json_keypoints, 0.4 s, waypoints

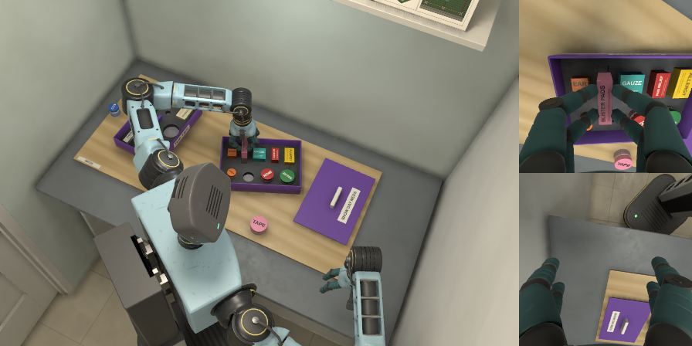R 382 -237 200, 0 0 -100, -69 72 0, 112, tips 19 -66 131, 19 66 131, -19 66 131, -19 -66 131. L 404 373 107, 5 -3 -100, 84 -54 6, 14, tips 19 14 130, 19 -16 131, -19 -15 131, -19 15 131. Base. Camera -90 -475 1555, 28 43 -86, 86 -50 3
{"right": {"points": [382.5, -236.7, 319.7, 427.9, -284.4, 199.7, 336.6, -189.5, 199.8], "thumb": [18.6, -65.9, 131.2], "index": [18.6, 65.7, 131.2], "middle": [-18.6, 65.7, 131.2], "ring": [-18.6, -65.7, 131.2]}, "left": {"points": [398.7, 376.4, 226.6, 418.7, 363.6, 107.7, 390.3, 381.9, 105.8], "thumb": [18.8, 14.1, 130.3], "index": [18.6, -15.9, 130.6], "middle": [-18.6, -15.2, 131.1], "ring": [-18.6, 14.8, 130.6]}, "base": [0.0, 0.0, 0.000]}

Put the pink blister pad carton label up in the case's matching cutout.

{"right": {"points": [382.6, -237.0, 319.6, 428.0, -284.6, 199.6, 336.6, -189.8, 199.7]}, "left": {"points": [400.5, 376.3, 215.5, 413.9, 367.9, 96.1, 397.2, 378.8, 95.1], "thumb": [18.8, 7.8, 128.2], "index": [18.6, -4.5, 126.0], "middle": [-18.6, -3.0, 126.2], "ring": [-18.6, 3.4, 125.9]}, "base": [-0.1, 0.0, 0.000]}
